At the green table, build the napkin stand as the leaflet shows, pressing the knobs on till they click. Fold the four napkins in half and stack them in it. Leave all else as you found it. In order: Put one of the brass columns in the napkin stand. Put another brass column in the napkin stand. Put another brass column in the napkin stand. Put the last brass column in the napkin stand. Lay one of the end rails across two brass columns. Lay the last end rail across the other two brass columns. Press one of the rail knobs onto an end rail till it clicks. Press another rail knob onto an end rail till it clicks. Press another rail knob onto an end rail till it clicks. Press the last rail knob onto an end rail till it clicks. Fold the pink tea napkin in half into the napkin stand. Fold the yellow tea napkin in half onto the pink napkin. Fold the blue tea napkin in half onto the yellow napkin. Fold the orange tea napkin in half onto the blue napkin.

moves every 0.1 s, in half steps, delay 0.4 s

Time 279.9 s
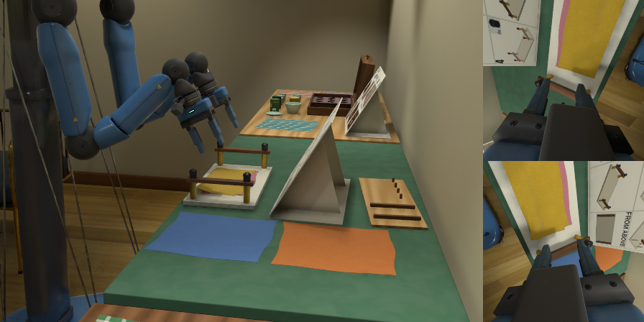C515 R485593652545589492588454484050e394588644 L496592709544589492412545516050e413588742

R492538508498500490500
R496538506499500492500
R498538505500500494500
R500534504500500496500
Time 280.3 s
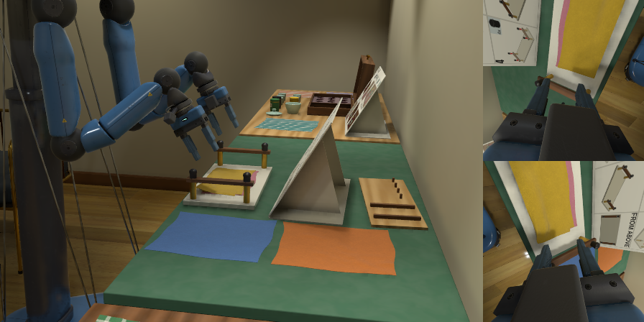C515 R481599654550586491585450485050e386588642 L495592709545589492412545516050e413588742

R501526502500500496500
R501516502
R500508500
hold
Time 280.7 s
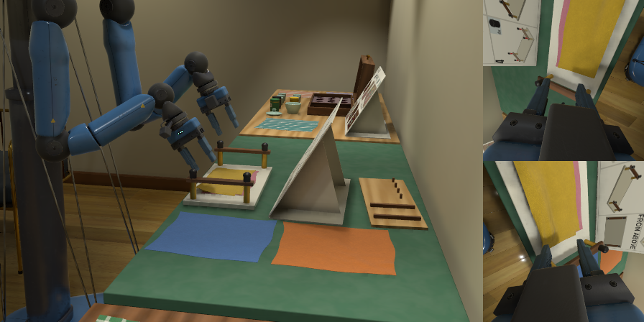C515 R480608656555583490581444485050e376588639 L496592709545589492412545516050e413588742

hold
hold
hold
hold
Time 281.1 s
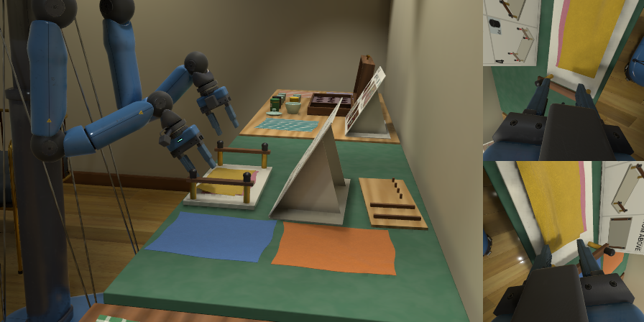C515 R480611656556582490581443485050e375588639 L496592709545589492412545516050e413588742

R500498500
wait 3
R505506502
R508512503
R510514502500498500500
R510514502
R511512500
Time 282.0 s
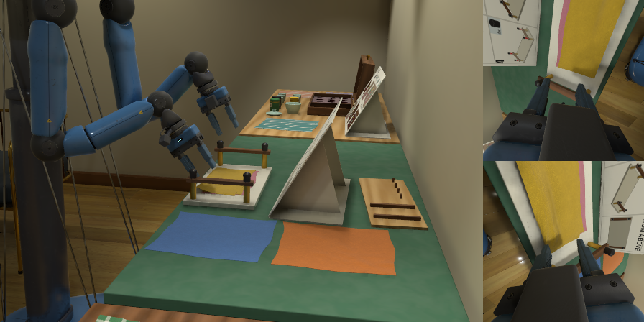C515 R481612656556582490581443485050e375588639 L496592709545589492412545516050e413588742

R511512500
R513512501
R513510501
R516508502
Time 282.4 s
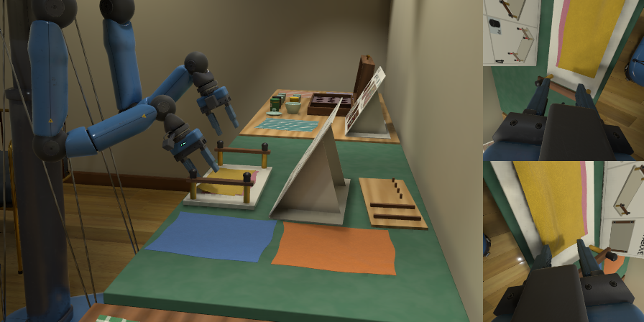C515 R483615656557582490581443486050e377588639 L496592709545589492412545516050e413588742

R516508502
R514506503
R514504503
R510502502
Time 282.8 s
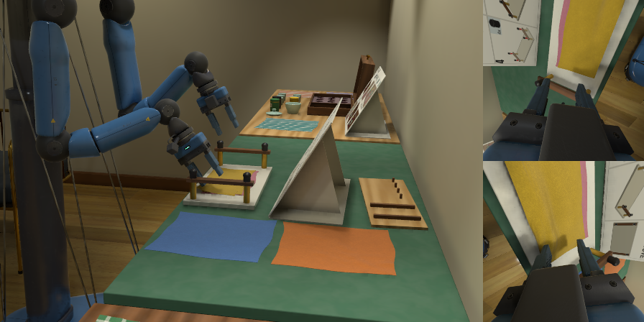C515 R486617657557582490581443486050e379588640 L496592709545589492412545516050e413588742

hold
hold
hold
hold
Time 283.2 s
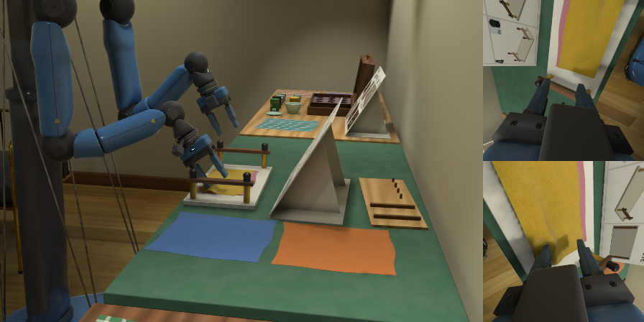C515 R489618657557582490581443486050e382588641 L496592709545589492412545516050e413588742

R508498499
R518498497
R520500496
R520500496
R521498498
R519498499
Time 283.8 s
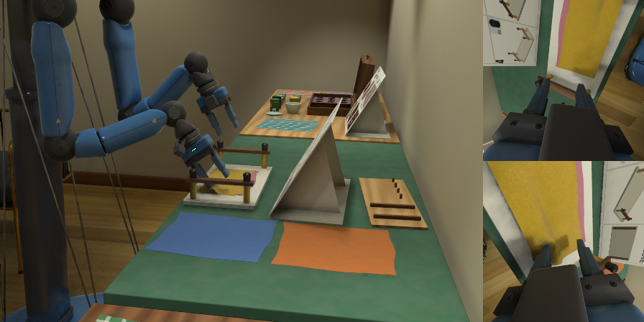C515 R491618657557582490581443486050e383588641 L496592709545589492412545516050e413588742

R519500499
R519500499
R512500497
hold
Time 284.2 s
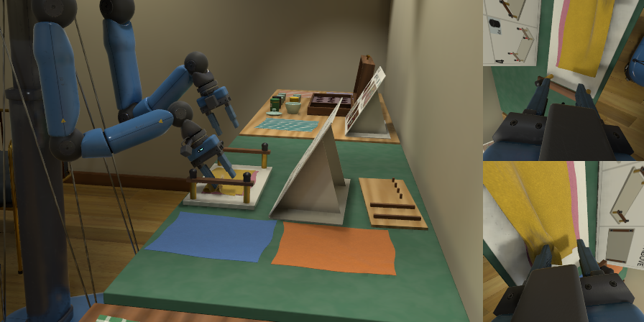C515 R496618656556582490581443486050e387588642 L496592709545589492412545516050e413588742

hold
hold
hold
hold
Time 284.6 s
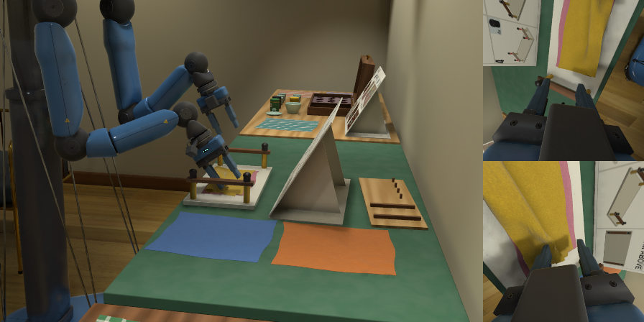C515 R498618656557582490581443486050e390588643 L496592709544589492412545516050e413588742

R493500503
R484500504
R481500501
R481500501499502498500
R480500504
R483500505500500500500
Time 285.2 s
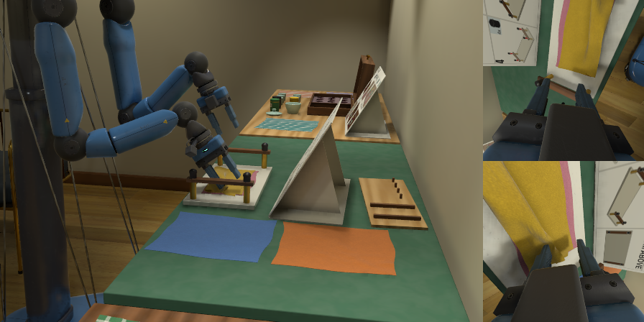C515 R497618656556582490581443486050e388588643 L496592709544589492412545516050e413588742

R482500503
R482500503
R482500503
R484500503
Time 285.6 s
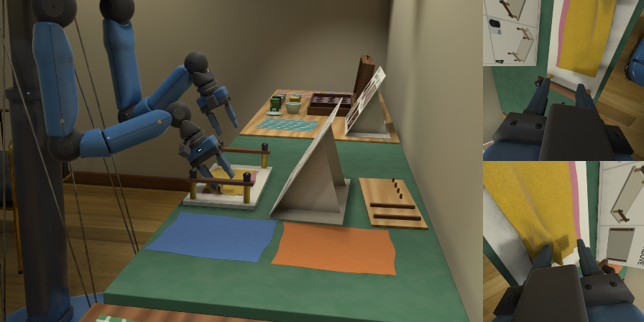C515 R493618657557581490580442485050e384588642 L496592709545589492412545516050e413588742

R490500502
hold
R500500500
hold
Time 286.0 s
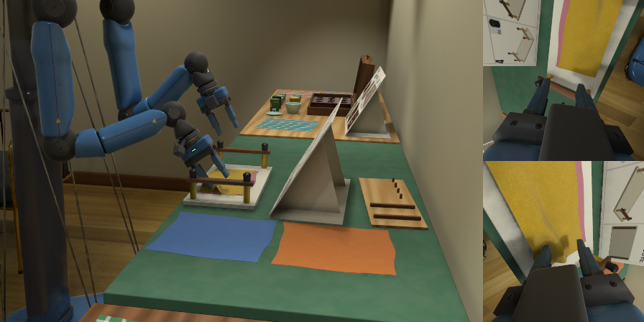C515 R489619657557582490580442486050e381588640 L496592709545589492412545516050e413588742

R500498500
R500490500
R499482498
R503476497501500502500
R510474493
